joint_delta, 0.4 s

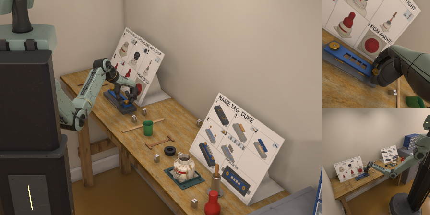R joints 19 29 84 -24 -84 38, 688 -279 59, 0 0 -100, 50 -87 0, 34, tips 19 30 149, 31 83 150, 8 83 150, -14 48 79. Torso joints 595. Base. Camera -1559 -460 1366, 86 0 -52, 0 -100 0

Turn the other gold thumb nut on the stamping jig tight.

R545479536645551265499t500500500i500500500m500499500r500500500 B500500500
